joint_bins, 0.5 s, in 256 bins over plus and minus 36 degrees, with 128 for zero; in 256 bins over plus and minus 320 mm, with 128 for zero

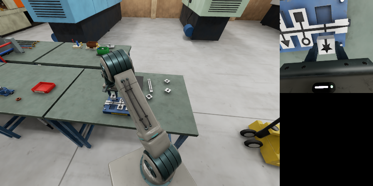R joints -13 42 -7 91 7 47 35, 623 80 98, 1 0 -100, 52 85 1, 44. Torso joints 583. Base. Camera -2 119 735, 64 -28 -72, -40 -92 0

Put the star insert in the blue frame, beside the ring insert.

128 133 129 126 128 126 126 78 128 128 128 128
